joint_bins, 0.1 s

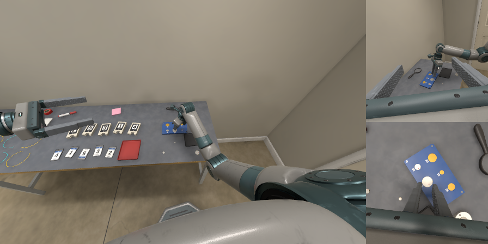R joints 25 1 -12 88 15 -93 157, 675 -110 72, 28 22 -94, 61 -79 0, 27. L joints 18 47 7 118 109 -71 142, 543 256 469, 35 -90 -26, -93 -36 -3, 128. Torso joints 927. Camera 130 -17 797, 62 -16 -77, -25 -97 0

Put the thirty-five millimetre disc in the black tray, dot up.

136 125 125 114 124 126 130 54 128 128 128 128 128 128 128 255 128
